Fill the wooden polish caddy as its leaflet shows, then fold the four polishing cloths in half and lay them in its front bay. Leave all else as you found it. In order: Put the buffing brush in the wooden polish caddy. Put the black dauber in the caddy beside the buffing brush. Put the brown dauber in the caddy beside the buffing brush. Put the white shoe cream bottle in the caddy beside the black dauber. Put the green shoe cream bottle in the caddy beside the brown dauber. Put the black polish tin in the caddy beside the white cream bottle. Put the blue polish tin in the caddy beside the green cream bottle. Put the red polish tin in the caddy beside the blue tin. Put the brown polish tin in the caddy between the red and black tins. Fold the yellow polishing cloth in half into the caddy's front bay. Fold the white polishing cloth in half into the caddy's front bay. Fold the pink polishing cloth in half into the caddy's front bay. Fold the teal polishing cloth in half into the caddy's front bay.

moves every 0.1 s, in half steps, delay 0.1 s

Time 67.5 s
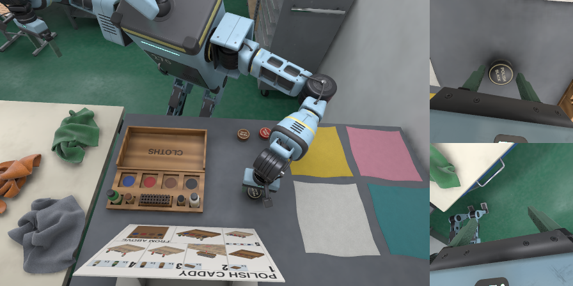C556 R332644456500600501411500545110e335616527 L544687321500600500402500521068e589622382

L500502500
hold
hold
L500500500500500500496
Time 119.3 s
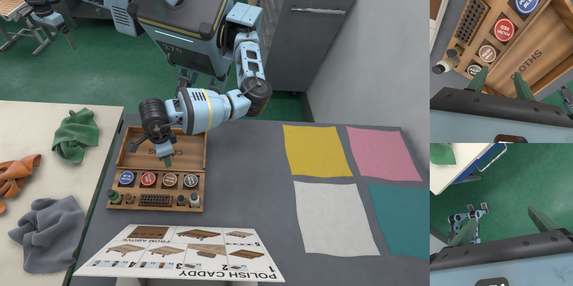C556 R342644469500600501408500539110e340617540 L465663343500600499466501594056e535618373

L496494511500534500500
L498496512501534498500
L497496514501534498497
L497494514500534500500
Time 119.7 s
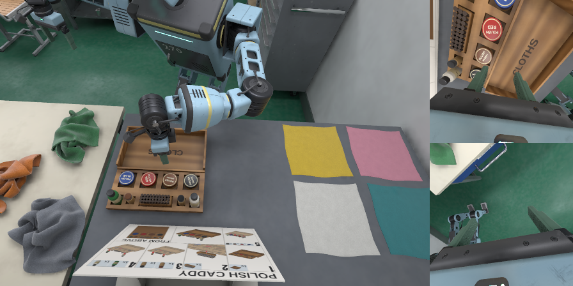C556 R342644469500600501408500539110e340617540 L464662345500600499492501600053e535618373

L497494514500534500500
L498494512500534500500
L496494511500534500500
L498494512500532500500
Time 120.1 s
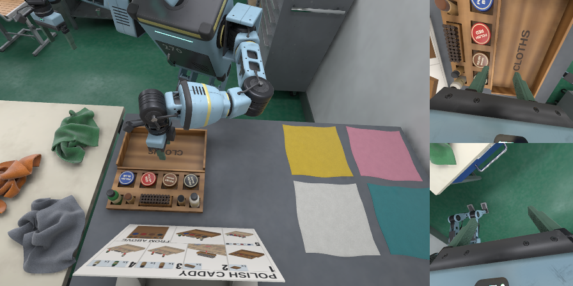C556 R342644469500600501408500539110e340617540 L464660348500600499518501598053e536618373

L497496514500534500500e502492501
L498496512500532500500
L497496509500528500500
L497498508501520498500
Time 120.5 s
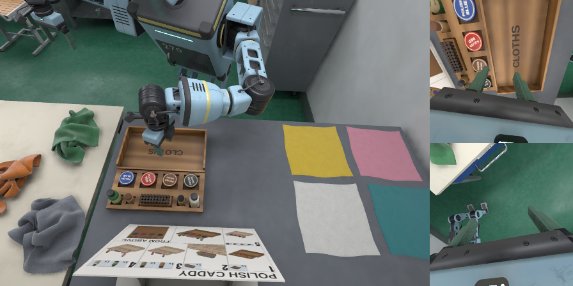C556 R342644469500600501408500539110e340616540 L463659351500600499541501591053e536617373

L498498506500512500500
L499498502500506500500
hold
L500500500
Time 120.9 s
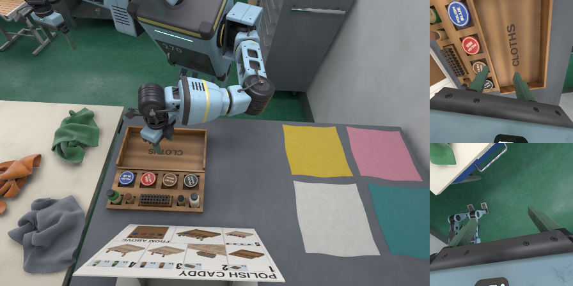C556 R342644469500600501408500539110e340616540 L463659351500600499546500589053e536617373

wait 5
R498500499498500499500
hold
R497500501498500499500
R496500501496500499500
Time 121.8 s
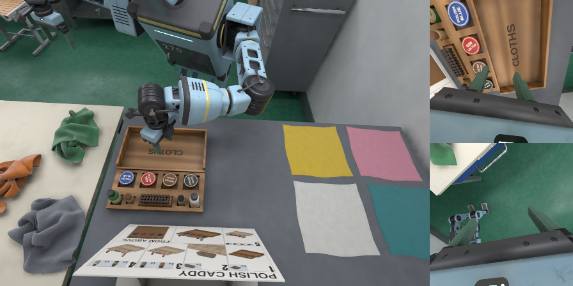C556 R342644469501600500408501539110e341616541 L463659351500600499546500589053e536617373

R496500499496500499500e499510504
R496500499496500499500e499512502
R496500499494500498500e501508503
R496500499494500498500e500506506
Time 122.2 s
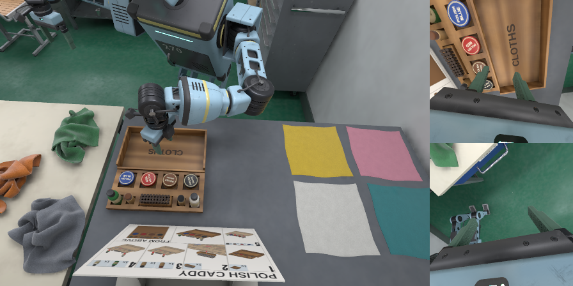C556 R341644469502600496408503539110e341618542 L463659351500600499546500589053e536617373

R494502498494498498500e503506505
R495502496494498498500e502506507
R495502496493500496500e501510504
R495502496493500496500e503514505 Le502502501
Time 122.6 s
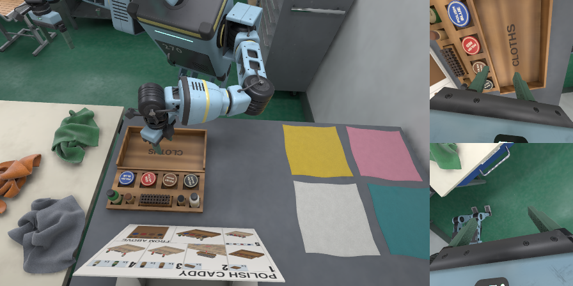C556 R340644468504600492408506538110e342620543 L463659351500600499546500589053e536617373

R495502496492498497500e505514504
R496502494491498497500e505514504
R496504492491498497500
R496504492491498497500e504518501
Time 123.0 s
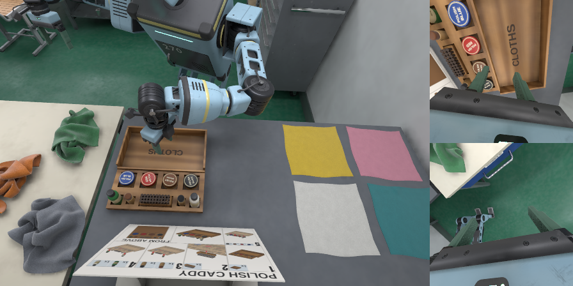C556 R339645467507599485408512536110e342623544 L463659351500600499546500589053e536617373

R496504492491498495500
R496504488489496494500e503522499
R496506486487494496500e502526494
R497506484487496496500e503526499
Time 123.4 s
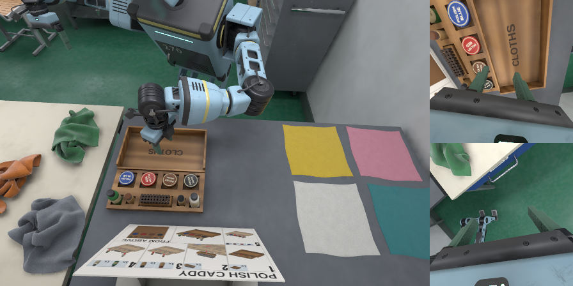C556 R338646465511597478407518533110e343628544 L463659351500600499546501589053e536617373

R499506483487496494500e501524496
R501504479487494496500e499526489
R501504477487492496500e499528489
R504506476487492496500e501528492
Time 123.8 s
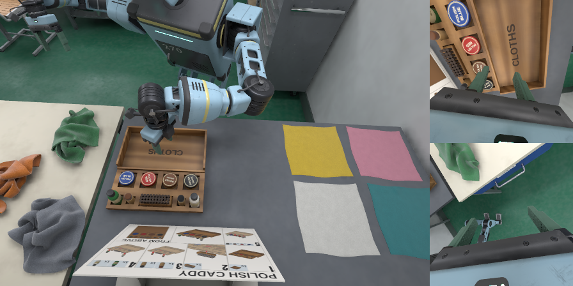C556 R338647461515594469407524527110e343634543 L463659351500600499546501589053e536617373

R505504472485492495500e500526487
R506502468485492495500e498530480
R507500466485490495500e497528478
R508498463485488495500e496526475
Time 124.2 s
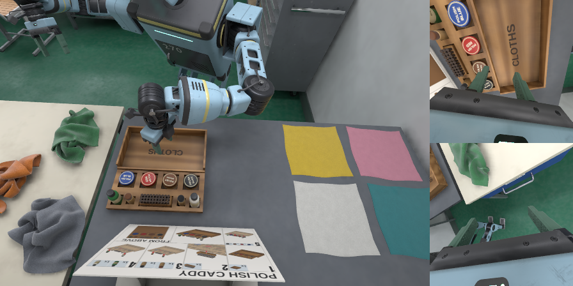C556 R339648454521589460406530517110e342639539 L463659351500600499546500589053e536617373

R511498460484488497500e496524473
R514496458484488497500e496524473
R515494456484488497500e495522471
R515492454484486499500e495522465
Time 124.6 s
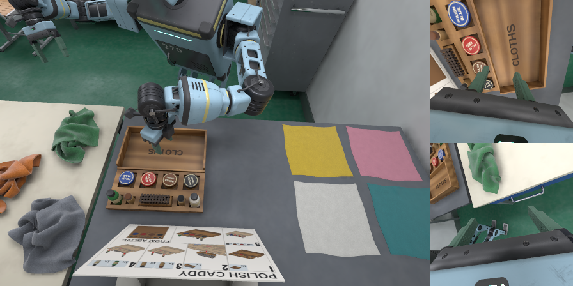C556 R342647445528583452406534505110e341644533 L463659351500600499546500589053e536617373

R518488451484484499500e494520460
R521486450484484499500e494520460
R525488449484484499500e495518458
R528490448485484499500e495516452
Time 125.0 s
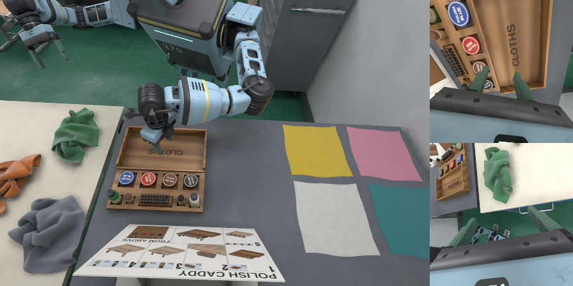C556 R346645434535577446407535489110e340648523 L463659351500600499546500589053e536617373

R529492446488484498500e496514448
R534494444489482496500e498514444
R539498441491480495500
R546500439493480496500
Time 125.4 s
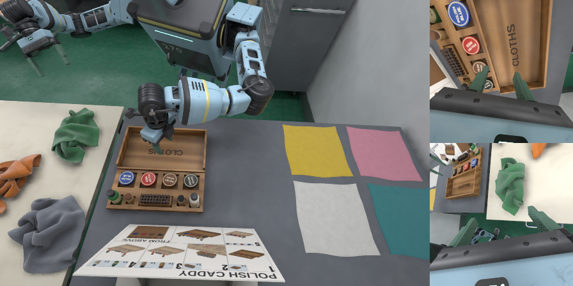C556 R353643422544571445410535473110e339650511 L463659351500600499546500589053e536617373

R551500437494478498500
R557502437496476499500e503502427
R563502439498476499500e503494427
R566500442497476501500e508490427
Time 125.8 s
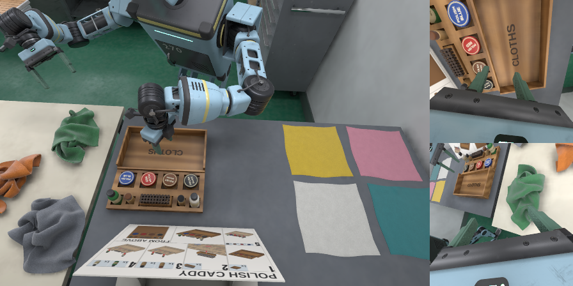C556 R365643408555569452417535457110e340651494 L463659351500600499546500589053e536617373

R570498441499474504500e509482423
R571496446500474506500e512478422
R572498450501474509500e515476423
R570498454503476511500e518470428
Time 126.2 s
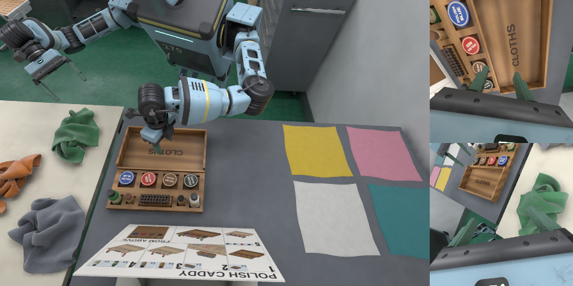C556 R381643396561571464426533441110e342646477 L463659351500600499546500589053e536617373

R571500458504478514500e519464430
R570502462506478515500e523462432
R566504467505478516500e526462435
R562506472504478518500e527458439
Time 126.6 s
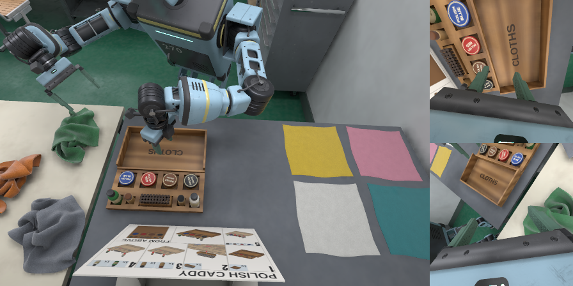C556 R396643387558578477435528429110e347638462 L463659351500600499546500589053e536617373

R557508475506480521500e526454448
R552506477506482521500e530454449
R546506482506484521500e530456455
R541508484505486523500e530458460
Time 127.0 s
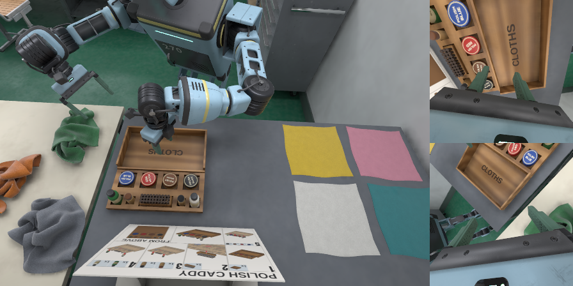C556 R409645382548587489443521421110e354628450 L463659351500600499546500589053e536617373

R534508486503486522500e532458462
R530506487503488522500e533460465
R525504487503490522500e531460470
R518504489503492522500e530462474
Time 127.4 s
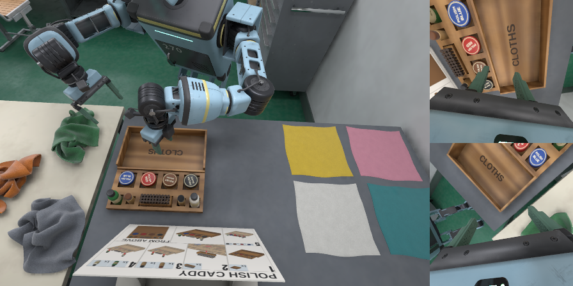C556 R416646378533594496448514416110e361619442 L463659351500600499546500589053e536617373

R514502490503492522500e528462480
R511502491502494520500e528464480
R510502491501494517500e524466485
R505500491501494517500e523470487
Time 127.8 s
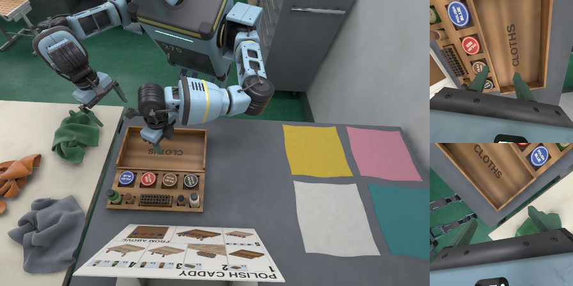C556 R419647376518598499451508413110e367611438 L463659351500600499546500589053e536617373

R503498492501496517500e523474487
R502498494499498515500e518478491
R501498496501498511500
R499496496501498509500
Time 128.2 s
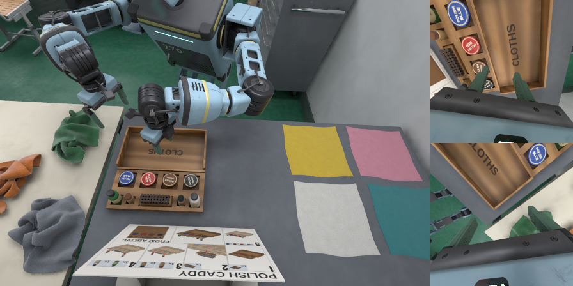C556 R420647375506600500453503412110e371606436 L463659351500600499546500589053e536617373

R499500496499498508500e513486494
R499498497500498506500
R500498500501500504500
R500502500
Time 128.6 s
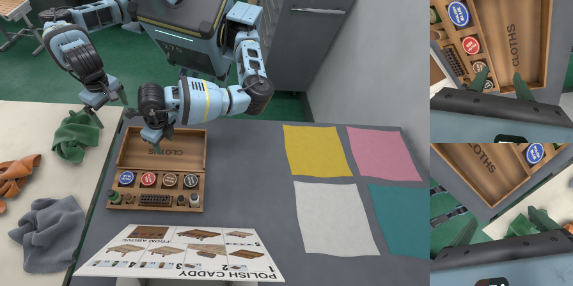C556 R420646374501600500454501411110e373604435 L463659351500600499546500589053e536617373

hold
hold
hold
B500501501
B499504502
